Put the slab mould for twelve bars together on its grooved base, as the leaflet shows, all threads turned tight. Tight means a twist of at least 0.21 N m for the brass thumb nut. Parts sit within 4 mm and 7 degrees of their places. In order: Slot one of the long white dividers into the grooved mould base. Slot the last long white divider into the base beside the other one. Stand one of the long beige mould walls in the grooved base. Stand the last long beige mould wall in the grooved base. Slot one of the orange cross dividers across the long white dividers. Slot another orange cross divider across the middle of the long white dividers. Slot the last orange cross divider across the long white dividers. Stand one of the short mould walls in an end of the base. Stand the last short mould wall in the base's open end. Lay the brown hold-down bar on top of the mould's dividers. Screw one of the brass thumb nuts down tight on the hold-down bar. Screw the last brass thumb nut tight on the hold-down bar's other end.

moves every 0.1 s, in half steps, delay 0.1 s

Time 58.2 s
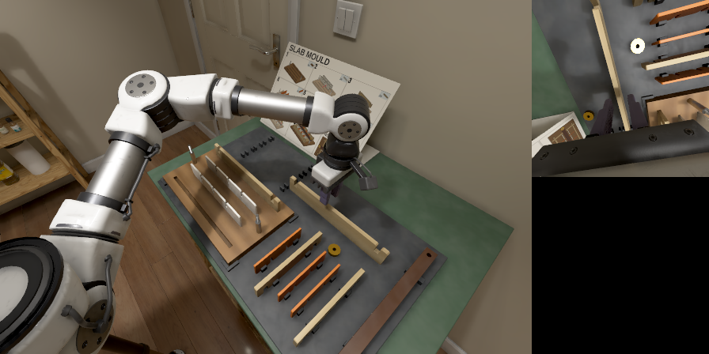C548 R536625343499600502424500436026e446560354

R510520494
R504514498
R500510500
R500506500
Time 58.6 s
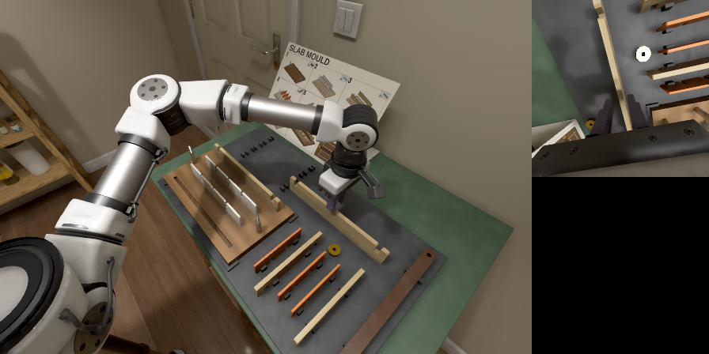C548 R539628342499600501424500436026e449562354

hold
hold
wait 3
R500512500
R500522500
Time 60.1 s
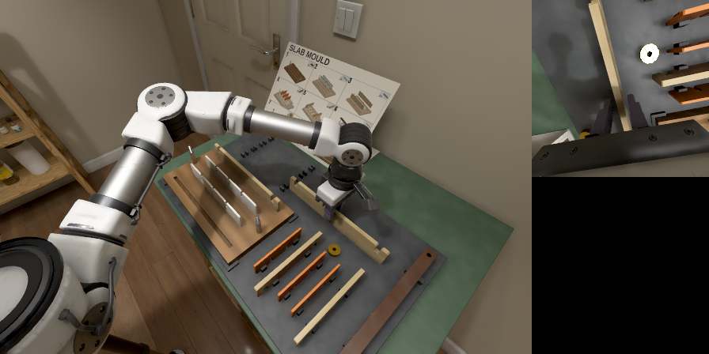C548 R539638342499600502423500436026e450567355

hold
hold
hold
hold
hold
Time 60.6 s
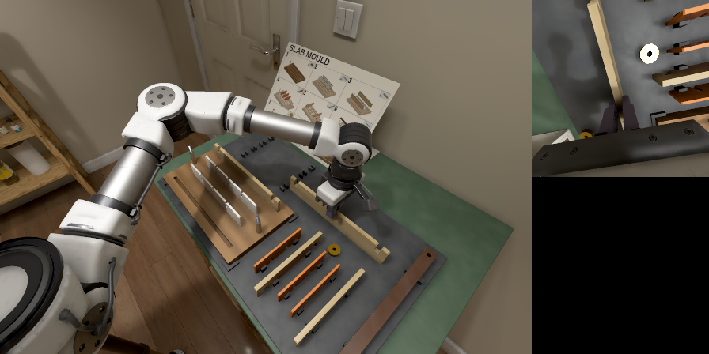C548 R539638342499600502423500436009e450567355

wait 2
R500482500
R500460500
R494430500
R484412502
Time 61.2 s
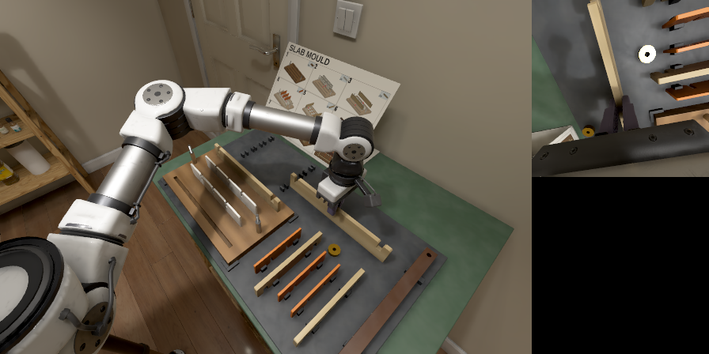C548 R539633342499600502423500436009e450565354

R458408505
R428422507e428476503
R402448510e404500510
R388470512e392510508
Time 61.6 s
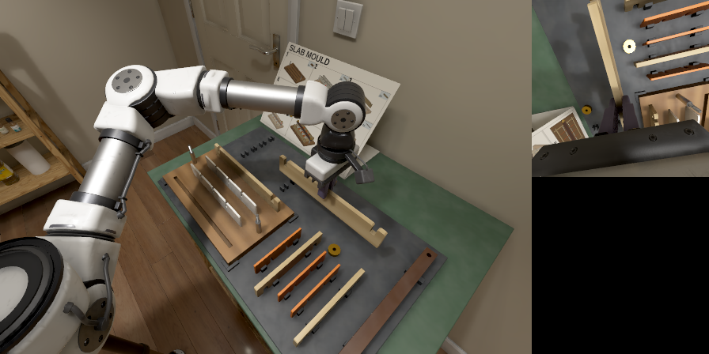C548 R529616343499600502423501436009e441558354

R382484514
R380488512
R380488510
R382488510
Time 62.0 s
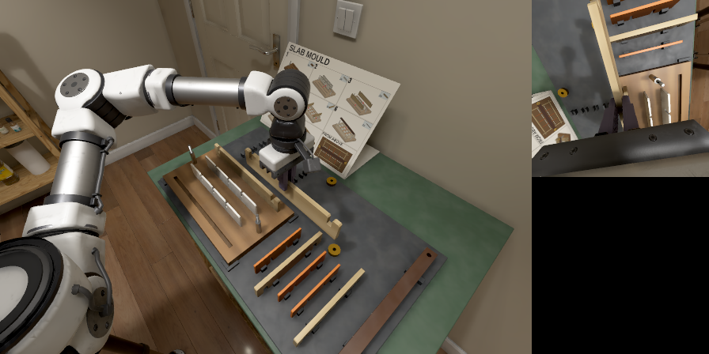C548 R506613345500600501424501436009e418559354

R382488512
R382488512
R380488512e387508448
R380488510e389496434
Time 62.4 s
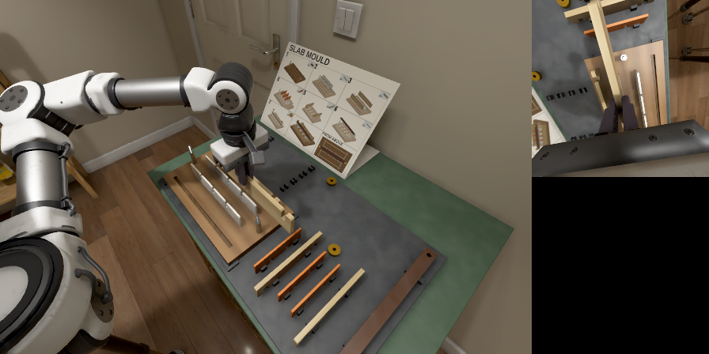C548 R482610348499600501424500436009e394560347

R382490510e393502428
R384494512e401518428
R394518512e413536434
R410546510
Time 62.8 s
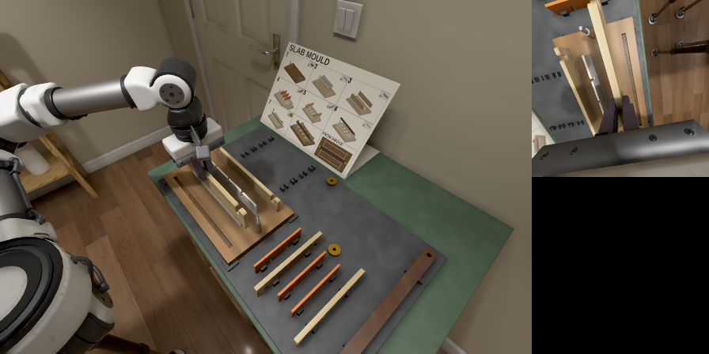C548 R459608350499600501423500436009e373562334

R442572505
R474580502
R496570500
R500552502
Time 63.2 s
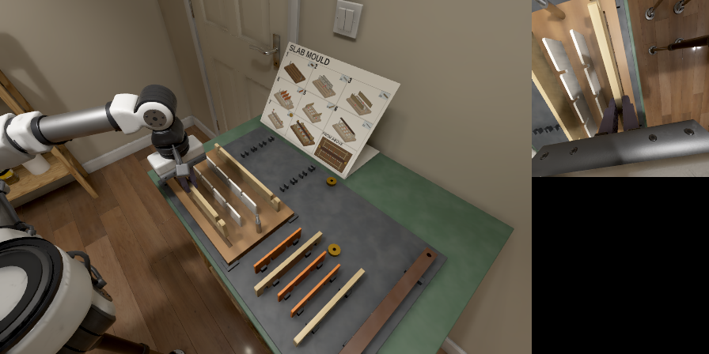C548 R448622351499600500423499436009e362571326

R502534500
R500522500
R500514500
R500508500
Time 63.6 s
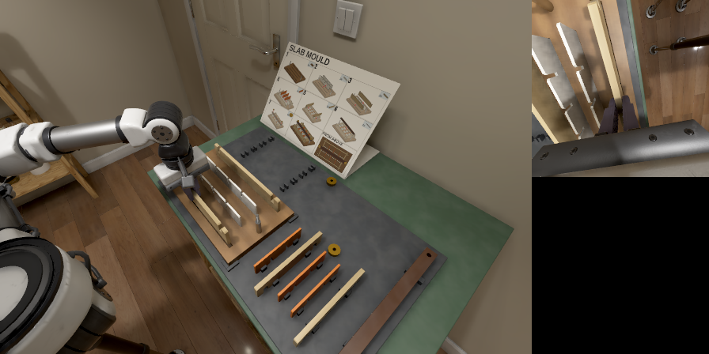C548 R448629351499600500423499436009e361575327

R500504500
hold
hold
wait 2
R500502500502500502500
